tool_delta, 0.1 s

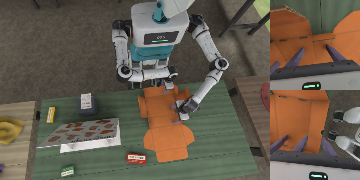R 237 1006 391, 0 100 -4, -15 4 99, 63. L 299 1037 192, -16 99 -3, 15 0 -99, 99. Base. Camera 1053, 1 94 35, 100 -1 0

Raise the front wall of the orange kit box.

R499500508505500501498 L500497509500499500501 B500500500
